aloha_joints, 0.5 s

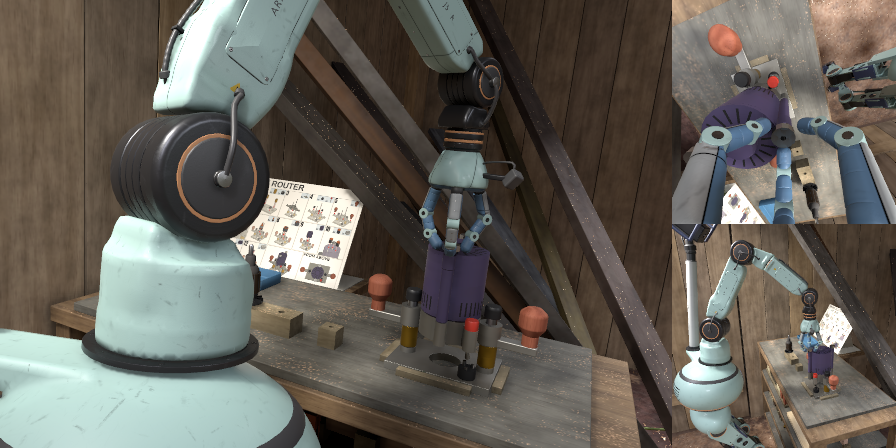R joints 41 15 109 6 50 -159, 331 -289 254, 0 -1 -100, -41 91 -1, 35, tips 0 -26 147, 22 13 147, -22 12 146. Torso joints 277. Base. Camera -511 -214 422, 97 13 -18, 15 -98 9
[0.709, 0.257, 1.911, 0.107, 0.864, -2.770, 0.25, 0.000, -0.026, 0.147, 0.022, 0.013, 0.147, -0.022, 0.012, 0.146, 0.277, 0.000, 0.000, 0.000]

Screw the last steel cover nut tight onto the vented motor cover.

[0.712, 0.256, 1.913, 0.112, 0.862, -2.973, 0.18, 0.000, -0.021, 0.146, 0.019, 0.011, 0.146, -0.020, 0.011, 0.146, 0.277, 0.000, 0.000, 0.000]
